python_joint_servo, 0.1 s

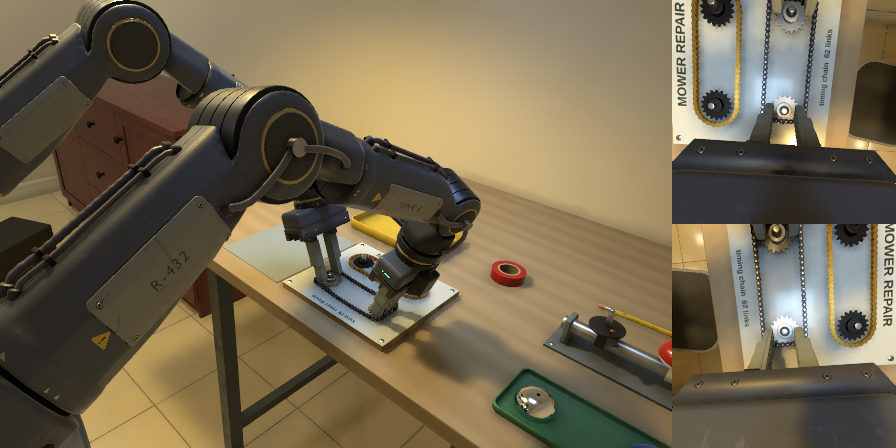R joints -24 71 -34 52 36 69 76, 623 -16 33, -6 36 -93, 99 16 0, 25. L joints -17 58 -28 71 30 55 82, 604 112 33, 6 -36 -93, -99 -15 0, 25. Torso joints 473. Camera 168 -482 510, 53 71 -46, 81 -59 4
right.servo_j([-0.421, 1.236, -0.594, 0.910, 0.630, 1.204, 1.326])
right.gripper.move(0.025)
left.servo_j([-0.293, 1.005, -0.483, 1.244, 0.520, 0.952, 1.438])
left.gripper.move(0.025)
torso.move(0.473)

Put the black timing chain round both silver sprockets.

right.servo_j([-0.338, 1.223, -0.520, 0.908, 0.692, 1.224, 1.251])
right.gripper.move(0.021)
left.servo_j([-0.190, 0.976, -0.392, 1.268, 0.597, 0.947, 1.325])
left.gripper.move(0.022)
